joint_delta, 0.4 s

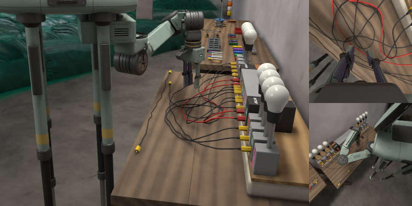R joints -48 104 57 142 -122 -99 -126, 454 -113 138, 5 2 -100, 43 -90 1, 34. Torso joints 591. Base. Camera -55 -1389 588, 25 90 -37, 97 -26 2

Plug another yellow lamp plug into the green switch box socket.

R258486491517492498618500 B500500500
